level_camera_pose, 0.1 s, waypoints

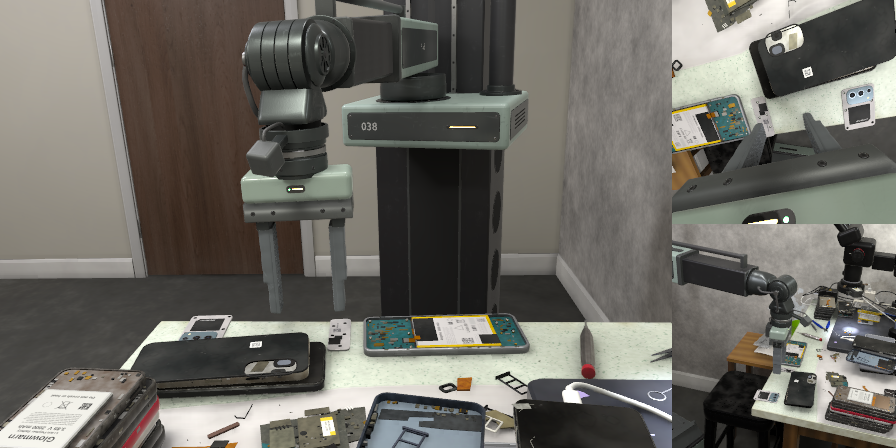R -45 262 579, 1 100 0, -100 1 5, 58. Camera 303, -2 29 96, 100 5 0
R489565395501600500400501505058

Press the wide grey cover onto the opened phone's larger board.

R470565398500600500400500505058
